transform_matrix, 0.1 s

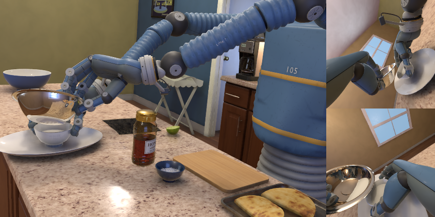R 1066 -200 978, 52 64 -56, 78 -63 0, 112, tips 26 -1 198, 42 141 199, 11 134 199, -19 69 90. L 1032 -64 1089, 72 -2 -69, -45 75 -49, 0, tips 27 -58 197, 37 -81 199, 7 -83 199, -22 -95 193. Camera 1380 940 1352, -53 -81 -24, -84 53 7
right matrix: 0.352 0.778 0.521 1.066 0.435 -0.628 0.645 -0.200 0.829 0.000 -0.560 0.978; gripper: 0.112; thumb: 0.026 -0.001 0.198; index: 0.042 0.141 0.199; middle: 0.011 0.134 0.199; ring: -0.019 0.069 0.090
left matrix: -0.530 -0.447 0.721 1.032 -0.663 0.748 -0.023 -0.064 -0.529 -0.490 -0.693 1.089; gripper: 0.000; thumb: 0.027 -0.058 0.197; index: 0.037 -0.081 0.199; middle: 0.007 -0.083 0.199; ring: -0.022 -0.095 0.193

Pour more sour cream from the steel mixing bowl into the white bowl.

right matrix: 0.353 0.778 0.520 1.066 0.436 -0.628 0.644 -0.200 0.828 0.000 -0.561 0.979; gripper: 0.098; thumb: 0.027 0.008 0.199; index: 0.040 0.134 0.199; middle: 0.011 0.132 0.198
left matrix: -0.529 -0.442 0.725 1.031 -0.666 0.746 -0.030 -0.065 -0.527 -0.498 -0.688 1.089; thumb: 0.028 -0.086 0.187; index: 0.036 -0.063 0.192; middle: 0.007 -0.077 0.195; ring: -0.022 -0.092 0.192
